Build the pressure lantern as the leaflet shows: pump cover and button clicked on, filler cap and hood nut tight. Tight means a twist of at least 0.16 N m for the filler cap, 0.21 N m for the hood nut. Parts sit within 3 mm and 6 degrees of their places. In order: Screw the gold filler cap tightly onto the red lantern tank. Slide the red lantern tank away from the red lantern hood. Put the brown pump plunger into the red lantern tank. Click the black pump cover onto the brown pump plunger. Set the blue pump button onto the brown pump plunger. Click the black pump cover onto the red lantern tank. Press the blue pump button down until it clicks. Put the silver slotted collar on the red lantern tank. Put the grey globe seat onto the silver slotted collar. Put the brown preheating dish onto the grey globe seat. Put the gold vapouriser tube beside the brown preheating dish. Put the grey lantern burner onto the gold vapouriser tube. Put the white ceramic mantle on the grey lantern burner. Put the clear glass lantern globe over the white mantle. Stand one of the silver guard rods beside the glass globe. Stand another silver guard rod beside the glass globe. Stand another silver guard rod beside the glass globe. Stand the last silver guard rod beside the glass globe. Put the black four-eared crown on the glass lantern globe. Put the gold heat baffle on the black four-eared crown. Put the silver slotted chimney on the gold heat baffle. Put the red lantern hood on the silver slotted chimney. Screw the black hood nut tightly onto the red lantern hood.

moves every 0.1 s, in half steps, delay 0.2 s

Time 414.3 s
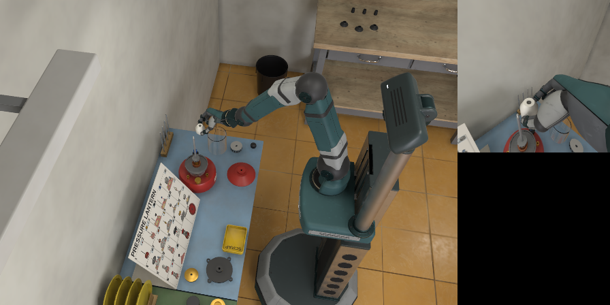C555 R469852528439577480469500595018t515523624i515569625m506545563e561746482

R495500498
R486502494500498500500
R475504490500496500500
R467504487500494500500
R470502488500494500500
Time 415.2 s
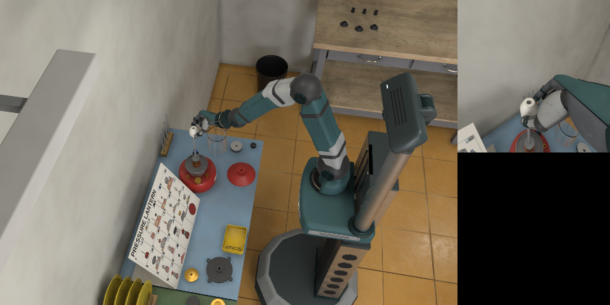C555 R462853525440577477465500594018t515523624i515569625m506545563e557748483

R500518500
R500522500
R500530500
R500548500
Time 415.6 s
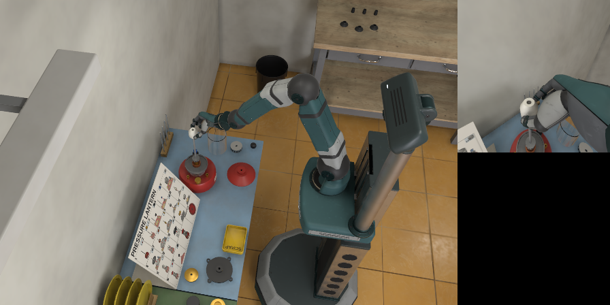C555 R461855525440577477465500594018t515523624i515569625m506545563e555749484

R500564500
R500574500
R500576500
R500576500
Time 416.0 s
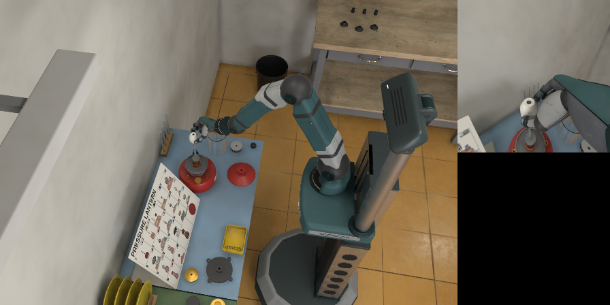C555 R461864525440576477465500594018t515523624i515569625m506545563e549753487

R502576499
R502574499
R500568500
R500552500
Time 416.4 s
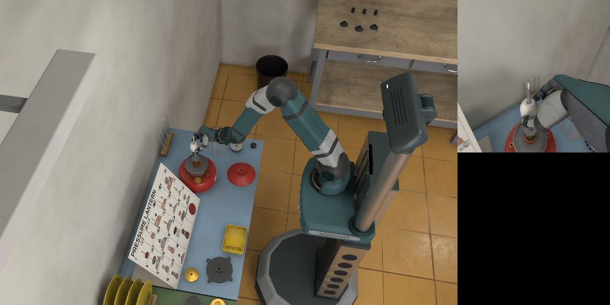C555 R461880525440576477465500594018t515524624i515569625m506545563e539762493

R503536501
R503522501
R500516500
hold
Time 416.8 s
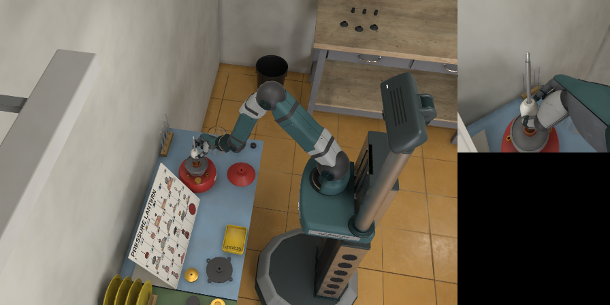C555 R461891525440576477465500594018t515524624i515569625m506545563e532770496

R500502500
hold
hold
hold
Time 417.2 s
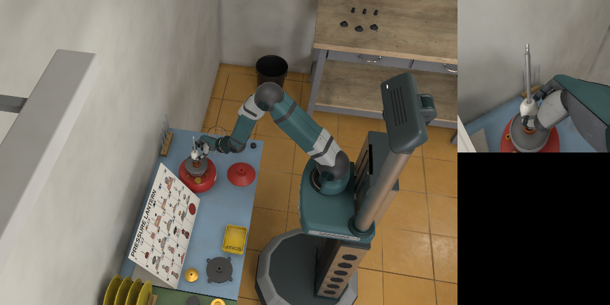C555 R461893525440576477465500594018t515524624i515569625m506545563e531772497

hold
Rt500505499i500495499
R500498500t500499500i500499500
Rt500498500i500502500
R501498502t500496500i500504500
R506500508501500497500t500490500i500511500m500499503
R512502521503502496500t500478500i500523499m500500506
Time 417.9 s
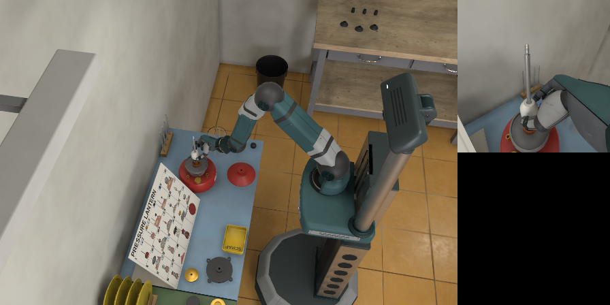C555 R461893525440576477465500594021t515522624i515570626m506545563e531772497

R522504540504506494500t500470499i500529499m500500506
R534506559503508492500t500477499i500522499m500500506
R545504578505510488500t500487499i500512499m500499505
R551504589506510486500m500499504
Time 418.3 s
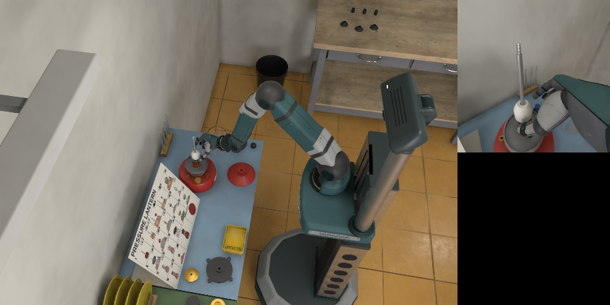C555 R464893529441578479466499594051t515502625i515593626m506544568e532772499

R551508595506506481500m500500503
R550512598507504479500i500501500
R550520598508502476500
R550526593506500477500
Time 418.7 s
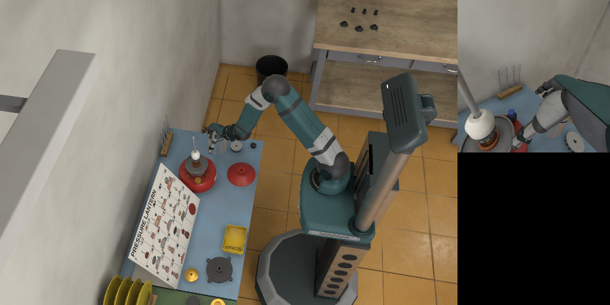C555 R473895546448584486472499596070t515489623i515604624m506543573e537771506

R544536581505498478500
R534542564505496482500
R519540539504496489500
R507530519502498495500
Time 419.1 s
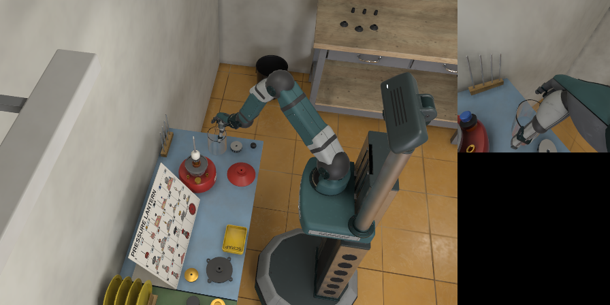C555 R483901564462592489472500596070t515489623i515605624m506544574e541775514

R503514505
hold
hold
hold
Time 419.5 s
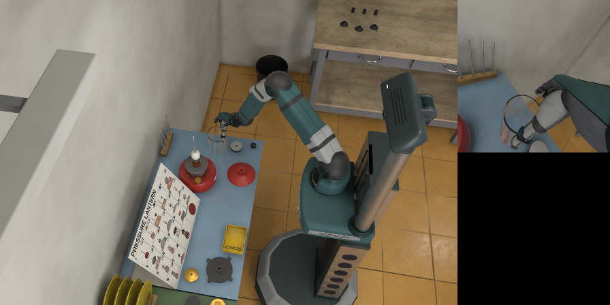C555 R485907569467594490470500595070t515489623i515604624m506544574e541780519

hold
hold
R500500500
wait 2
R493508499
R487518500500498500500
R486530498
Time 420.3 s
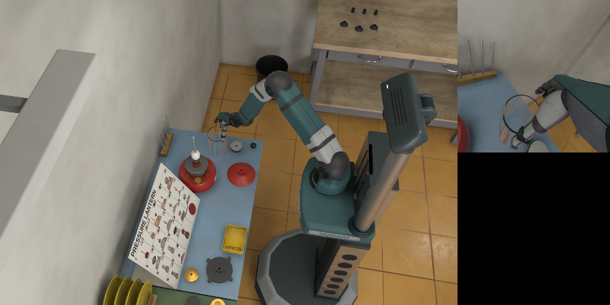C555 R485907569467594490470500595070t515489623i515604624m506544574e541780519

R492536497
R497530499
R500520500
R500510500
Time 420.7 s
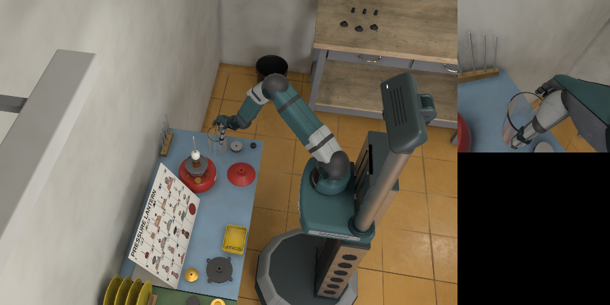C555 R483913569467594489469500595070t515489623i515604624m506544574e539785520

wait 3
Rt500508501i500495501
hold
Ri500494501
Rt500503501i500495502
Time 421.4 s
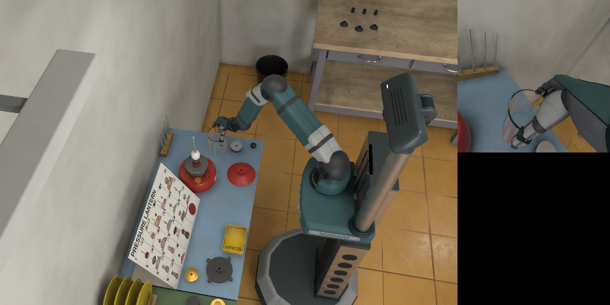C555 R483915569467594489469500595068t515491624i515603625m506544574e538787521

Rt500510502i500487503m500500498
Rt501519503i501480503m500500497
R499494498t501522502i501478502m500500497
R498486496m500500497
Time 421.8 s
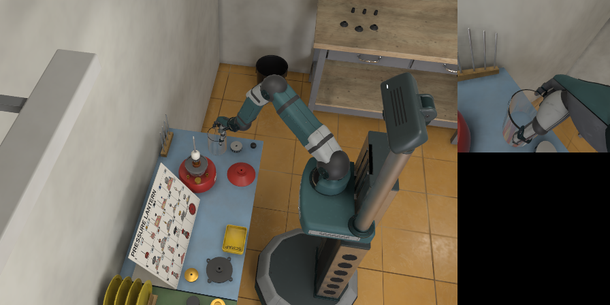C555 R483915569467594489469500595062t515494624i515599626m506544574e538787521

R494466492500498500500i500482502m500500497
R489444483500496500500i500482502m500500497
R486420476499494498500m500500497
R481406471499494498500
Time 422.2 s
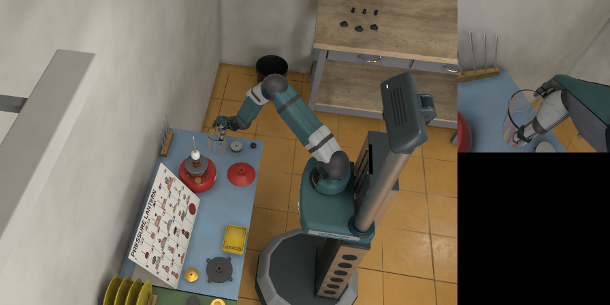C555 R483912568467594489468500595059t515496625i516596626m506544570e538784520

R480398468500492500500m500500497
R479396466500492500500
R480396468500492500500m500500497
R480396468500492500500
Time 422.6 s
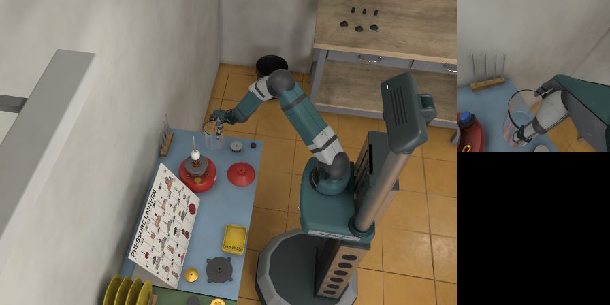C555 R479894563468594488464500593060t515496625i515597626m506544567e543771511

R480396468500494500500
R480396469497494499500m500501498
R482394473497494499500
R484394477500494500500
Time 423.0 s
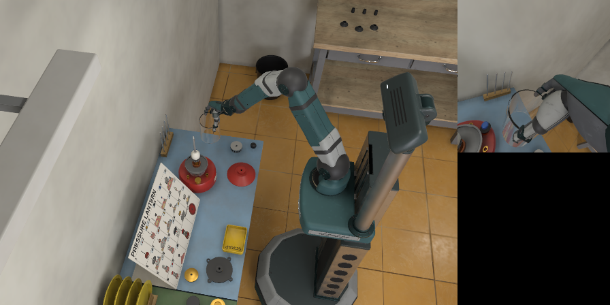C555 R476873556468594487460499591060t515496625i515597626m506544564e550758500

R484392477500494500500
R485394474500494500500
R480402463500492500500
R473416446500488500500
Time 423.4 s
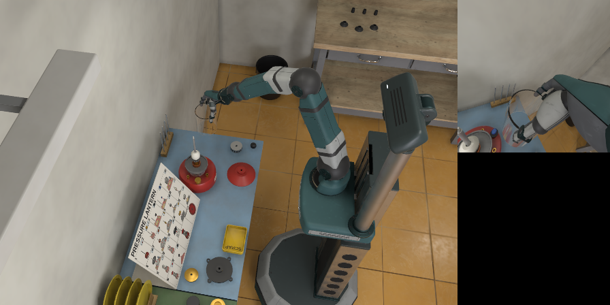C555 R473851551469594485456500590060t515496625i515597626m506545562e558749490

R466438432500486500500
R466466426500484500500
R470488435499486498500
R479498452498490501500
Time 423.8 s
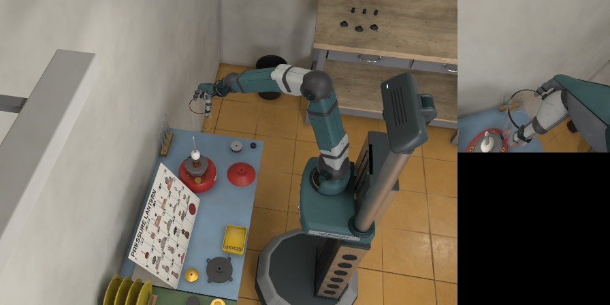C555 R468834542470594483449499586060t515496625i515597626m506545562e565745482

R489500472
R496500487
R497500495
hold
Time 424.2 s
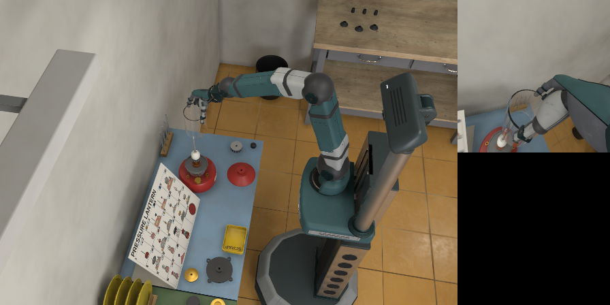C555 R464833532472594481443500583060t515496625i515597626m506545562e565744479

hold
hold
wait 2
R496500491500498500500
R490504480500494500500
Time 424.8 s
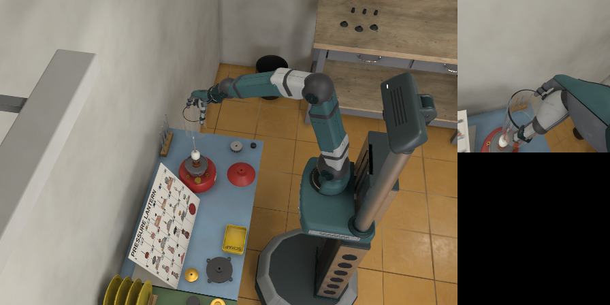C555 R463833531471594481443500582060t515496625i515597626m506545562e565744479

R486514471500492500500
R487528469500492500500
R491552478
R495570489
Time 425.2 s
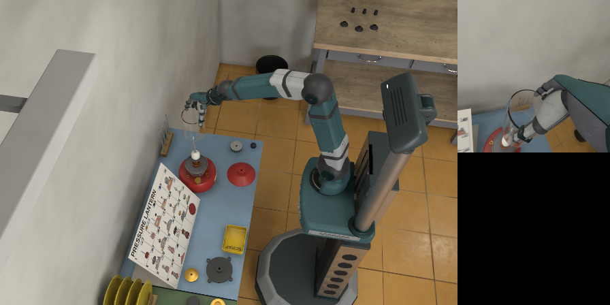C555 R462834528472594480441500581060t515496625i515597626m506545562e564744479

R498584496
R500588500
R502588499
R500588500
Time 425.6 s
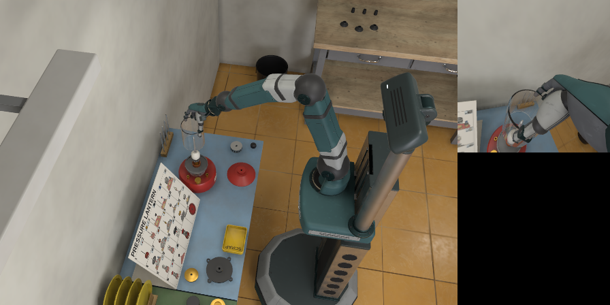C555 R460847525473594479439500579060t515496625i515597626m506545562e558747481

R500588500
R500588500
R503582501
R503574501t499521502
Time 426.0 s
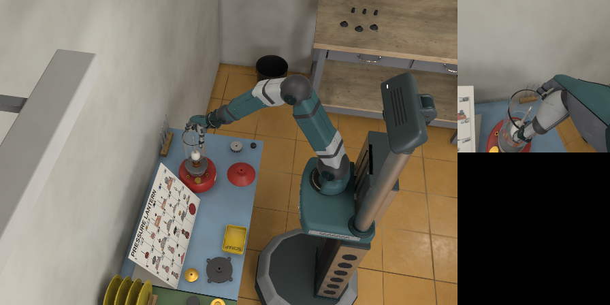C555 R460865525473594479439500579060t515496625i515597626m506545562e548753486

R503556501
R500536500
R500514500
hold
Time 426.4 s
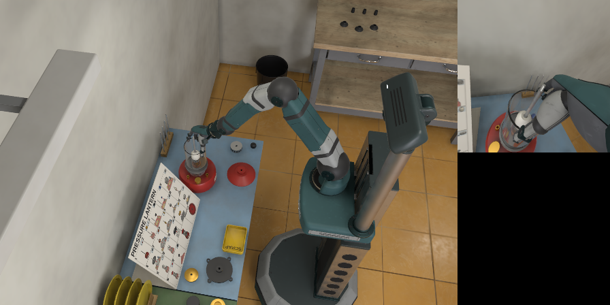C555 R461881525473594479439500579060t514496625i515597626m506545562e540760491

hold
hold
R500500500t502521502
hold
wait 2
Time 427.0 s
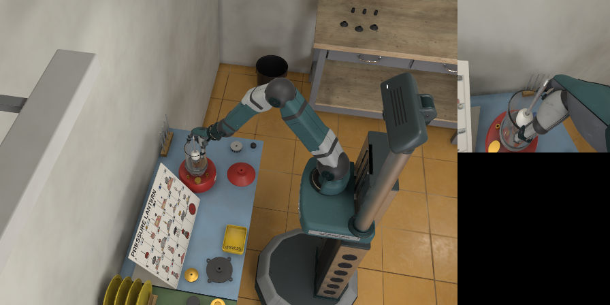C555 R461883525473594479439500579060t514496625i515597626m506545562e539762492

R500500500
R500502500498502501500
R500508500
R500512500
R500514500
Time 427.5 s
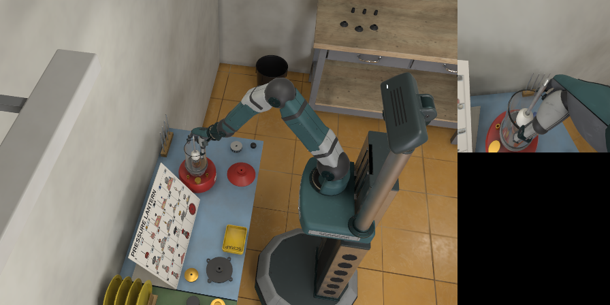C555 R461883525472594479440500580060t515496625i515597626m506545562e539762492

R500512500
R500508500
hold
hold
